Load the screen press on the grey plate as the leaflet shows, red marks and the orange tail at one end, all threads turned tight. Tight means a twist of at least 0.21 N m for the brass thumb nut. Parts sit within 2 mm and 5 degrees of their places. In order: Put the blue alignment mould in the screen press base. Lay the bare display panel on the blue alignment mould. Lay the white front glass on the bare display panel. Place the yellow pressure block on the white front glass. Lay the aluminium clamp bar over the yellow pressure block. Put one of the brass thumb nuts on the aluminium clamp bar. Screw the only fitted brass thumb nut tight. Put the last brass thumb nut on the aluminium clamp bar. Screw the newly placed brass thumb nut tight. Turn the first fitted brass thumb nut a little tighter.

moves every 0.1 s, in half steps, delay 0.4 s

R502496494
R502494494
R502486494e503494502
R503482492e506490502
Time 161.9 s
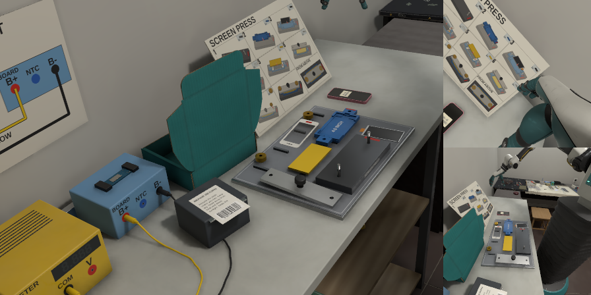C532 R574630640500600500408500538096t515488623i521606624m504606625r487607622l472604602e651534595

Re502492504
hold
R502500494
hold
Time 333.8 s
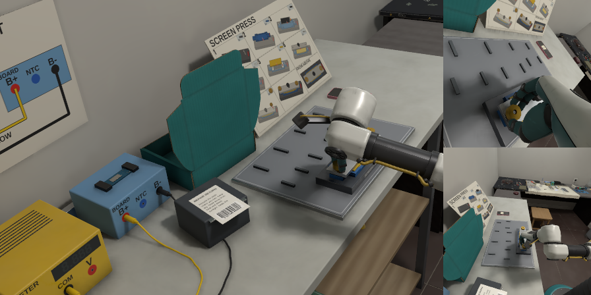C532 R545675501500600500507500600020t511531623i524566625m506565625r490543556l478542551e606641427

R502498497500450500500t501498500i500499500r500498504l500498502
R504498498500422500500t502497500l500499503
R504496498500412500500t502498501i500501501r500499503l501498506
R501494498500428500500t502499501r500498503
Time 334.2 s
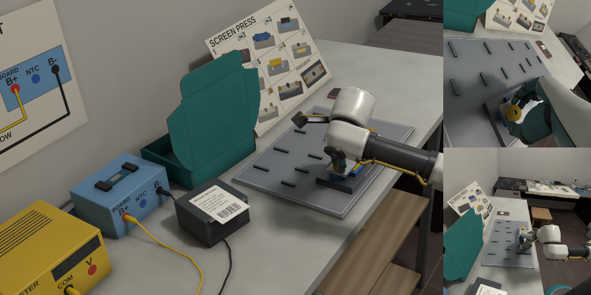C532 R545674501500600500507500600027t512527623i524569625m506569625r490543556l478542551e607641428

R500496497500462500500r500498503
hold
Rr500500502l500500501
R500496497
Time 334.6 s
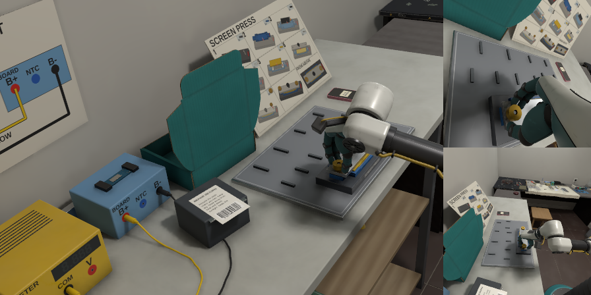C532 R545675501501600500458500591030t514524624i524569625m506569625r490541559l479540555e619643432

Rt501505500i500494500m500495500r500501504l500499502
Rm500490500
Rt500505500i500499500m500498500
Rt500504500m500502499
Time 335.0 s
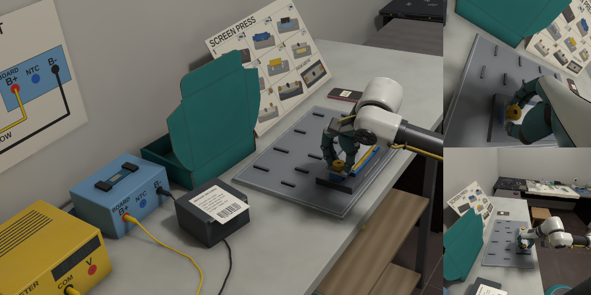C532 R545675501501600500449501586030t514524624i524569626m506569625r490539562l479540557e621643433

Rt500506498i499494498m500496498
Rt502518494i499487496m500488496r500500497l500501498
Rt502521492i498484495m499485495l501500497
Rt502522493m499485495r500500497l501501497
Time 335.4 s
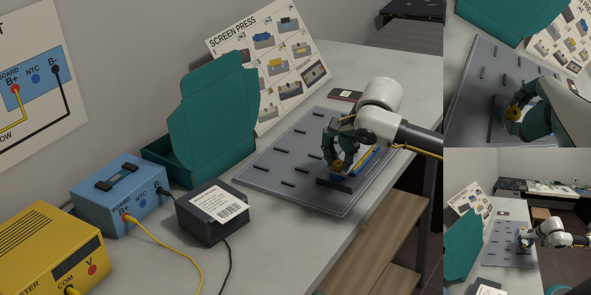C532 R545674501501600500449500586024t515528625i524567626m506566626r490540566l479539559e621643433

R500496497500504500500t502525490i497484495m499485494r500500497l501501497
R501496496500526500500t503528489i497483495m500485494r500500497
R501496496500546500500t503530487i497483494m500484493r500500497l500500498
R501496496502540501500t503526490i497484495m500486494r500500497l500500498
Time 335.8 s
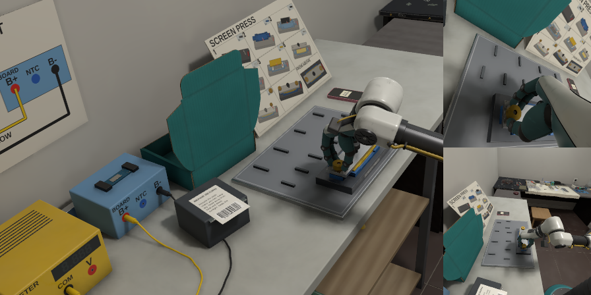C532 R545675501501600500449501586020t515530624i524565625m506565625r490540564l479539557e621643433

Rt506527489i497483494m500484493l500500498
Rt508528488m500483493r500501497l500501498
Rt509529488l500501498
Rt509529488r499501498
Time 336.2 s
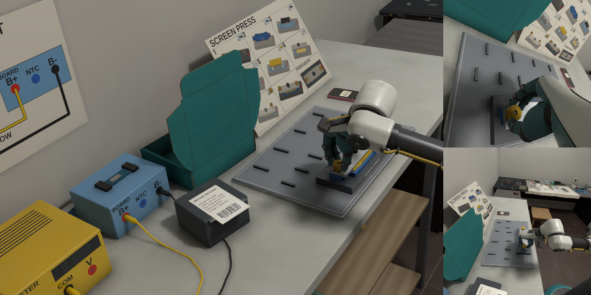C532 R545674500500600500467500594018t512531623i524564625m506565625r491540560l479540554e617643431

R502496497498508499500
R502496497498522499500
R502498497500526500500t510529488r500502499l500501499
hold
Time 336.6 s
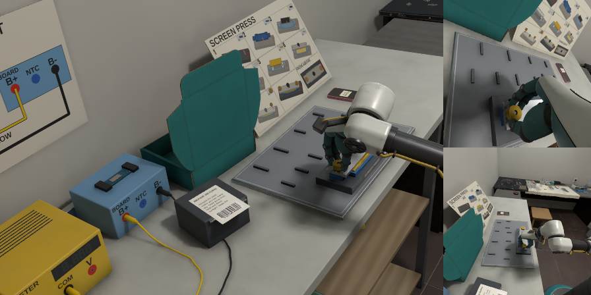C532 R545675501500600500471500596018t512531623i525564625m507565625r491541557l479541552e615643429

hold
R504496498t513529488m498482492
hold
Rt511522492i496487496m499486494
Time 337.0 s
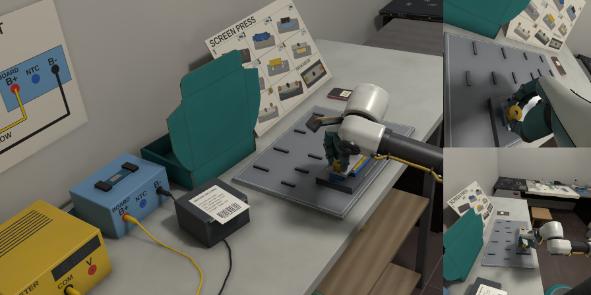C532 R545675500500600500482500598018t510531623i526563625m507566626r490542556l478542551e613643429

Rt504508498i499496499m501496499
Rt500499500i500501500m501502500
Rt500497500i500503500m501504500
Rt500495500i500505500m501505500
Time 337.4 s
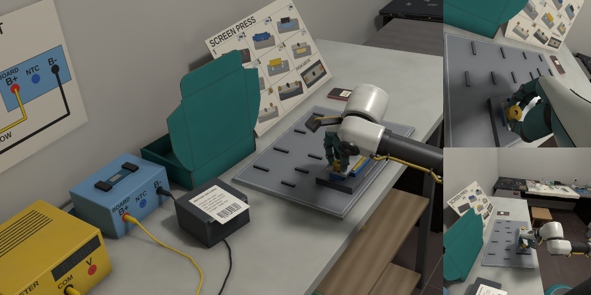C532 R545675500500600500482500598018t510531623i526563625m505565625r490543556l478542550e612643428

Rt503491501i499506500m501507500r500498504l500498504
Rt504493501i499506500m500503500r500499504l500499503
Rt504496501i498503500r500498507l501498506
Ri498500500l500499502
R500492497m500499500r500500504l500500502
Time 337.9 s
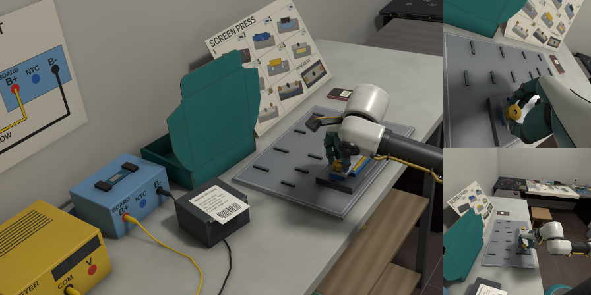C532 R545674500500600500483500599027t510527623i526568626m507570626r490543556l478542551e612643428

R500486497r500500502l500500502
R500472500500496500500r500500502
R503462502500486500500
R510462510500462500500r500500502l500500502
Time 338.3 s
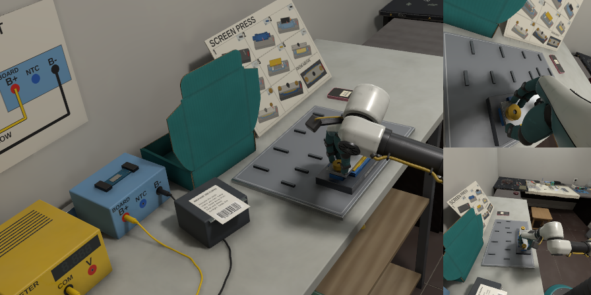C532 R545674500500600500483500599035t514522625i524572626m506572626r490541563l478540556e612643428

R517474517501438498500
R522486524500420500500
R524492525500414500500l501499501
R525496523500410500500
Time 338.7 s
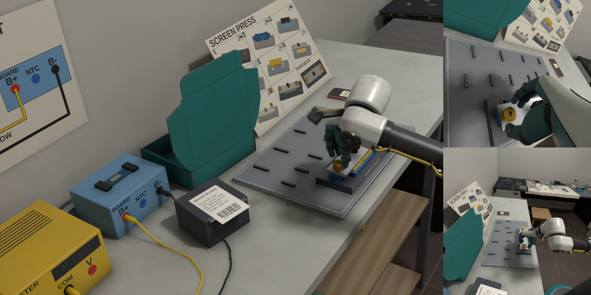C532 R545669501500600500477500597035t514522625i524571626m507572626r490541565l478540558e613642430

R522496524500410500500
R521496523499410502500
R523498527497410500500
R533498539497414500500
